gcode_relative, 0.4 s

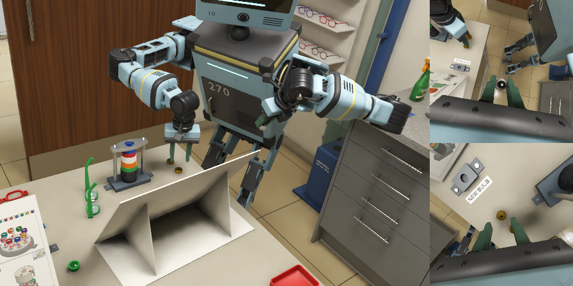R 437 18 64, -1 -1 -100, 65 -76 0, 40. L 316 237 242, -20 -49 -85, -93 36 1, 23. Base. Camera 1400 677 888, -74 -41 -54, -55 83 12

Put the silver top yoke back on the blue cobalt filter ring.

T1 G91 G1 X-0.1 Y-0.1 Z-3.2 A0.0 B0.1 C0.5 S40.5
T2 G91 G1 X0.0 Y0.0 Z0.0 A0.0 B0.0 C0.0 S13.8
